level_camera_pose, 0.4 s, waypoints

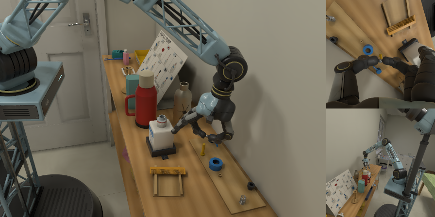R 170 570 724, -11 99 5, -90 -12 43, 8, tips 0 -17 158, 30 106 170, 0 14 160, -30 106 171. Base. Camera 714, 2 53 85, 100 -4 0
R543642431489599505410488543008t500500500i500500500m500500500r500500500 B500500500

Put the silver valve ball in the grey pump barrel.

R520629447494600502409494542000t500502499m500496498
